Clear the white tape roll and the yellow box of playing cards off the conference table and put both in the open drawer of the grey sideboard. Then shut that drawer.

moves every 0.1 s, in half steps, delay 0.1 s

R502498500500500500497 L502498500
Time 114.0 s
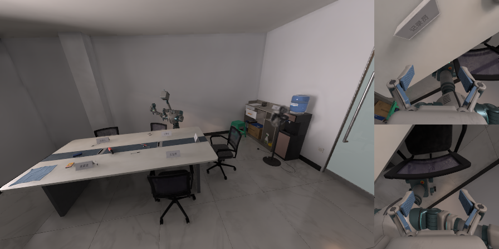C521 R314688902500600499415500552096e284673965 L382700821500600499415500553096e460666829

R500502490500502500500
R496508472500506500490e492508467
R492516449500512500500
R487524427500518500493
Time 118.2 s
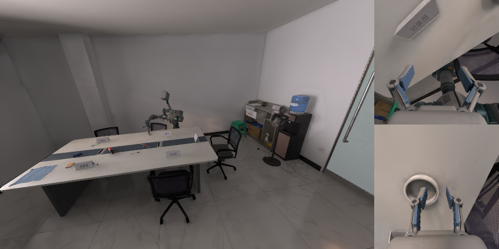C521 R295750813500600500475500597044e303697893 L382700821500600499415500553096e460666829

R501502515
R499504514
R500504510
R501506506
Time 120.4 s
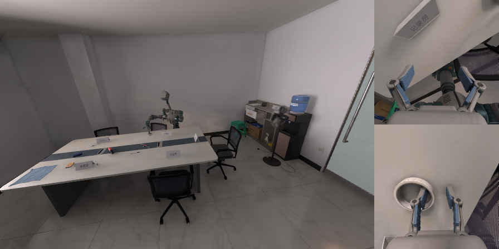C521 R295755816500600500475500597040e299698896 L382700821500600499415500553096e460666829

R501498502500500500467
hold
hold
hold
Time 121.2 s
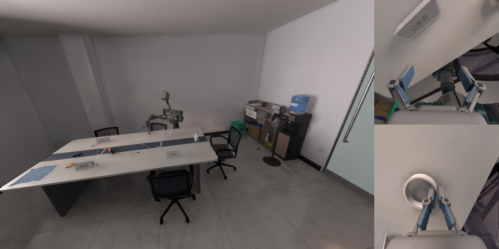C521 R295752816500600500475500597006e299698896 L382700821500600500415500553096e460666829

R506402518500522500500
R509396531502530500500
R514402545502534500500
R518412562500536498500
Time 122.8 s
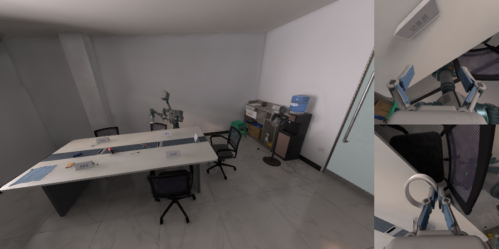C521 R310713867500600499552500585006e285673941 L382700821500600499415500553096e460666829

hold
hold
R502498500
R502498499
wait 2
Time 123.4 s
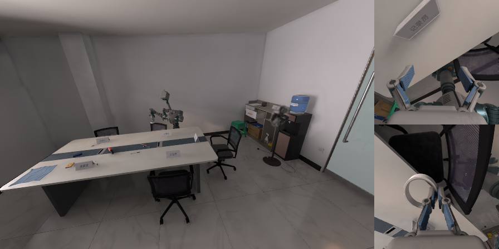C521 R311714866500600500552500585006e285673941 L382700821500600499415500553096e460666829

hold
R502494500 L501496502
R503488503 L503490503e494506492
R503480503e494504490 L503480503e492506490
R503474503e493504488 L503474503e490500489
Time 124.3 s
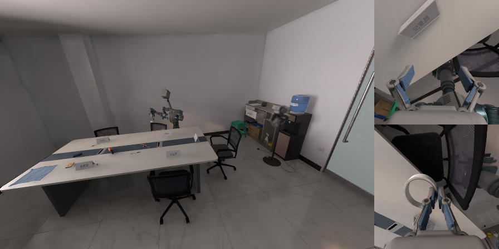C521 R311704867499600499552501585006e285669940 L383690822500600499415501553096e459663828

R503446503e508466492 L502448500e489470502
R502446500e508464492 L502444500e486468505
R502450500e508466492 L501448502e486468505
R502452500e508466494 L501452502e488468505
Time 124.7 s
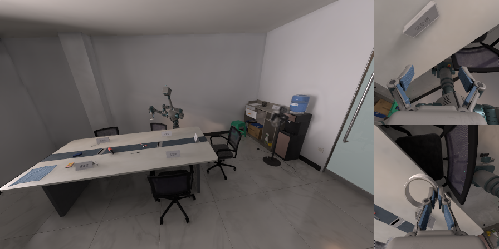C521 R311693867500600499552501585006e287661940 L383679822499600499415500553096e458655829

R501454502e507466496 L502454500e490468506
R501458502e507468496 L502460500e493468504
R502458500e507466496 L501460502e493468504
R502456500e507464496 L501456502e490466506
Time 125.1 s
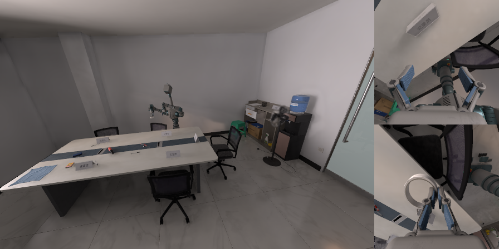C521 R311685867500600499552501585006e288655940 L383671822499600499415500553096e457649830

R502454500e507464496 L504454501e490466506
R502456500e507466496 L502456500e490468506
R502458500e507468496 L502458500e490468506
R501464502e505470495 L501464502e491472504
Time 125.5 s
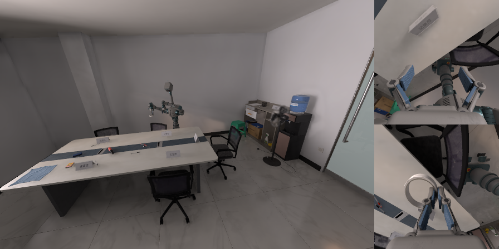C521 R311675867500600499552501585006e290645940 L383661822499600499415500553096e456640832

R501462502e505468495 L501462502e491470504
R501460502e505468495 L501460502e491468504
R502458500e505466495 L502458500e491468504
R502454500e508464494 L502456500e489466503
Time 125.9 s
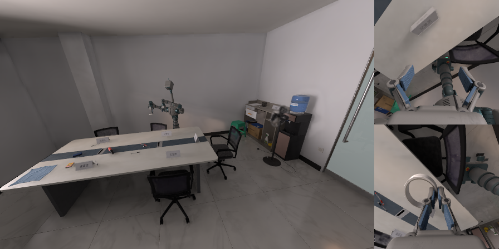C521 R311668867500600499552501585006e290640940 L383654822499600499415500553096e456635833

R502454500e508464494 L502456500e489466503
R504458501e506466493 L501458502e491468504
R501460502e506468493 L501460502e491468504
R501462502e505468495 L502462500e491470502
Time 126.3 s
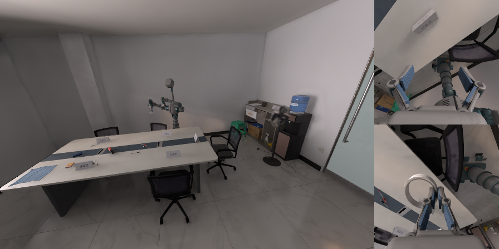C521 R311658867499600499552501585006e292630940 L382644822499600499415500553096e455625834

R502462500e503468495 L502462500e491472502
R502460500e504466493 L502460500e491468502
R502456500e504466493 L502458500e489466502
R501458502e504466493 L503460503500500498500e491466502
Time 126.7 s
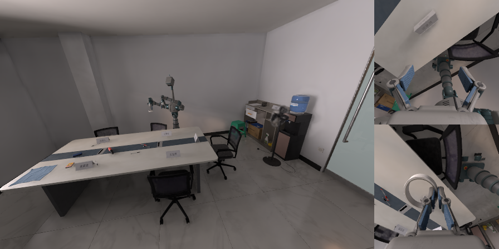C521 R311650867499600499552501585006e292623940 L382636821499600499415500553096e454618835

R501456502e504464493 L501456502e491464504
R501456502e504464493 L501456502e491464502
R502450500500500498500e506460491 L502452500e493460502
R504454501e504462491 L502454500e495460503
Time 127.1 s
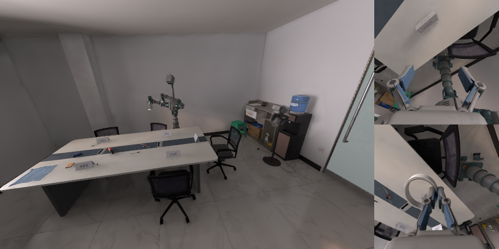C521 R311641867500600499552501585006e293614939 L382627821500600499415500553096e453610835

R504456501e504462493 L502454500e493458502
R502456500e504464493 L501456502e495458503
R501454502e504466491 L501456502e495460503
R501456502e502468490 L503458503e495462503
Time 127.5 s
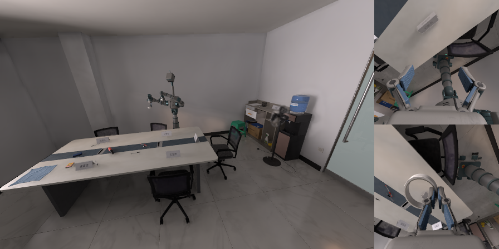C521 R311633866500600499552500585006e293608939 L382619821500600499415501553096e453602836

R502456500e502466490 L503456503e493462502
R502460500e502468490 L502458500e494462501
R503458503e502468492 L502458500e494460501
R503460503e502468492 L501462502e496462501
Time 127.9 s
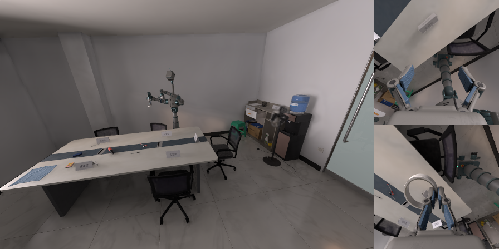C521 R311623866500600499552500585006e293599938 L382610821500600499415501553096e453592836

R501464502e500472492 L503464503e496466499
R501470502e498476491 L503470503e497470497
R501478502e500486492 L502478500e497478497
R502484500e500494490 L502484500e494488501
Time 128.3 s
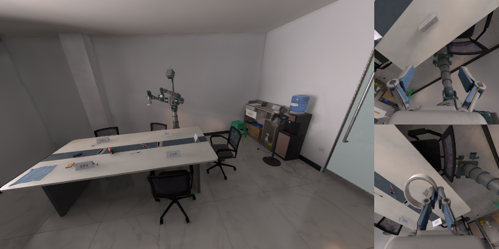C521 R310618866500600499552501585006e293594938 L382604821500600499415501553096e453586836

Re503502488 Le494496501
hold
hold
hold
B499502500
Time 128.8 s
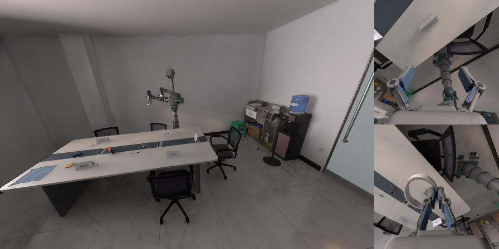C521 R310617866500600499552500585006e293594937 L382603821500600499415501553096e453584836

B498505501
B496509501
B494513502
B491518503
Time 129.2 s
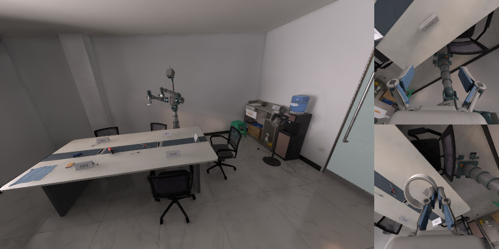C521 R312617866501600499552500585006e295594937 L384603821501600499415501553096e456584836

B489522504
B488526504
B486529504
B484533505
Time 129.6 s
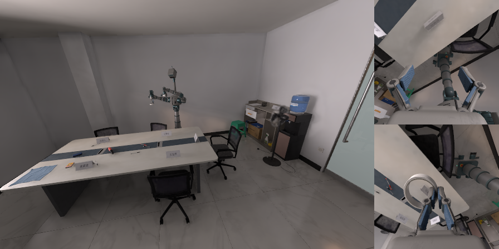C521 R327617863500600499551500586006e309593933 L400603819500600499414501552096e472584835

B482536506
B480539507
B478543507
B477547507
